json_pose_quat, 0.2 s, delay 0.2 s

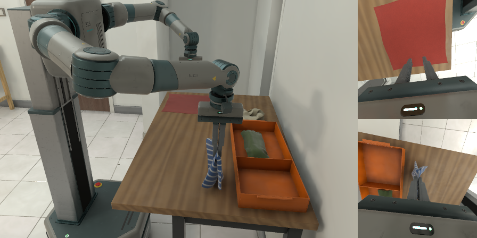R 653 -369 133, -1 0 -100, -100 -3 1, 3. L 487 389 81, 0 -5 -100, -100 0 0, 36. Base. Camera 639 -1117 625, -13 88 -45, 99 14 -1
{"right": {"position": [0.653, -0.369, 0.133], "rotation": [0.002, 0.716, -0.698, -0.002], "gripper": 0.003}, "left": {"position": [0.487, 0.389, 0.081], "rotation": [0.018, 0.706, -0.707, 0.018], "gripper": 0.036}, "base": [0.000, 0.000, 0.000]}

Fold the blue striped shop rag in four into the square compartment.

{"right": {"position": [0.669, -0.369, 0.128], "rotation": [0.002, 0.719, -0.695, -0.003], "gripper": 0.001}, "left": {"position": [0.487, 0.389, 0.082]}}
